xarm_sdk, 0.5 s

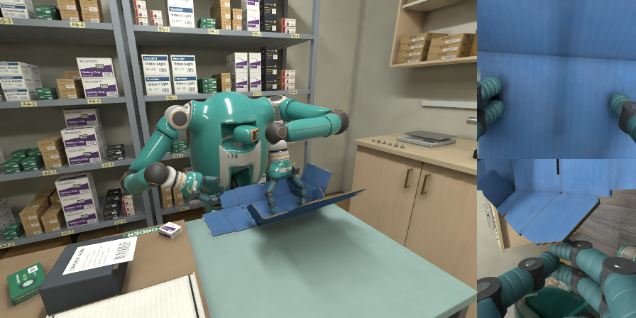R 324 -150 34, -2 89 -46, 2 -46 -89, 0, tips 0 -6 143, 12 2 146, -12 2 146. L 463 32 21, 28 4 -96, 5 -100 -3, 92, tips 0 55 146, 12 -54 146, -12 -54 147. Base. Camera 1036 -342 392, -90 33 -30, 35 94 -3
right.set_servo_cartesian([324.0, -149.7, 34.0, -117.6, -0.6, 1.7])
right.set_gripper_position(0)
right.move_thumb(0.0, -6.0, 143.2)
right.move_index(11.5, 2.3, 146.3)
right.move_middle(-11.5, 2.4, 145.5)
left.set_servo_cartesian([463.2, 31.6, 21.2, -178.3, -16.2, 2.1])
left.set_gripper_position(622)
left.move_thumb(0.0, 55.3, 146.1)
left.move_index(11.5, -54.0, 146.5)
left.move_middle(-11.5, -54.2, 146.5)
base.move(0.0, 0.0, 0.0)

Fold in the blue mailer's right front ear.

right.set_servo_cartesian([385.5, -140.4, 61.4, -117.6, -0.5, 1.7])
right.set_gripper_position(4)
right.move_thumb(0.0, 12.7, 132.2)
right.move_index(11.5, -12.7, 136.9)
right.move_middle(-11.5, -12.7, 137.1)
left.set_servo_cartesian([463.2, 32.1, 11.0, -177.7, -15.8, 2.1])
left.set_gripper_position(635)
left.move_thumb(0.0, 57.5, 146.3)
left.move_index(11.5, -54.4, 146.4)
left.move_middle(-11.5, -53.4, 147.7)
base.move(0.0, 0.1, 0.0)
